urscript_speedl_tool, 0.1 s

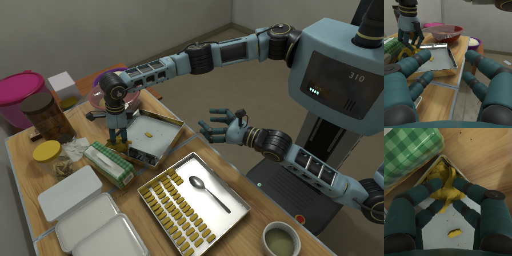R -307 609 538, -21 97 -7, -32 0 95, 14, tips 18 -15 131, 19 15 131, -19 15 131, -19 -15 131. L 22 519 514, -82 9 57, 57 0 82, 46, tips 19 31 131, 19 -31 131, -19 -30 131, -19 30 131. Camera 656, -4 73 68, 100 6 0

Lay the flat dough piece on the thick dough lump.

speedl(in_tool([0.009, 0.009, -0.150, -0.04, -0.01, 0.17]), a=5) # right
rq_move(201) # right
set_thumb([0.000, 0.000, 0.000]) # right
set_index([0.000, 0.000, 0.000]) # right
set_middle([0.000, 0.000, 0.000]) # right
set_ring([0.000, 0.000, 0.000]) # right
speedl(in_tool([0.000, 0.000, 0.000, 0.00, 0.00, 0.00]), a=5) # left
rq_move(151) # left
set_thumb([0.000, 0.000, 0.000]) # left
set_index([0.000, 0.000, 0.000]) # left
set_middle([0.000, 0.000, 0.000]) # left
set_ring([0.000, 0.000, 0.000]) # left
